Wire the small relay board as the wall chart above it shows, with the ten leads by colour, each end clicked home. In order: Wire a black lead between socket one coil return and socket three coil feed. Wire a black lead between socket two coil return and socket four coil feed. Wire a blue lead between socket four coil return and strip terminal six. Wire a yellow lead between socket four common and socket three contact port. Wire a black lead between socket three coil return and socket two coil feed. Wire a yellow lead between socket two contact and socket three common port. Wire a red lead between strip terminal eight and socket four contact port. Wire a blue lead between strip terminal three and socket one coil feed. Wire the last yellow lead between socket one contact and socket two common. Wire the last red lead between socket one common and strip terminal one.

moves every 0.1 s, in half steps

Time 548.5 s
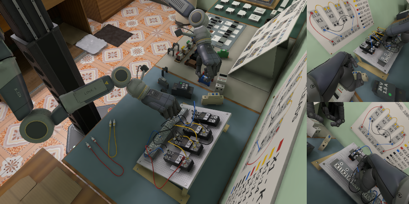C554 R513664352535590473584457468000t518538606i519550607m507545563r490543556l478542551e405639334 L546656389490592462463532587009t518470607i518436608m506456574r490460566l479461560e501606495

R500508494t502516491i503485489
R501510492t502517490
R501514492
R501518492i503485489
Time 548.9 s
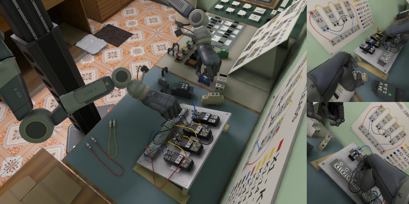C554 R514664352535590473584457468000t518539605i520550607m507545563r490543556l478542551e405639334 L546656389490592462463532587009t518470607i518436608m506456574r490460566l479461560e501606495

R503520492
R503522492
R503524491
R504522489
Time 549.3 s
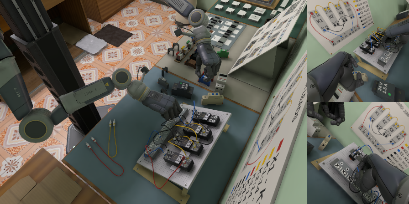C554 R514665352536589473584456468000t518539604i520550606m507545563r490543556l478542551e405639334 L545656389490592462463532587009t518470607i518436608m506456574r490460566l479461560e501606495

R503522486
R503522491
R504522495
R500522494i503485491
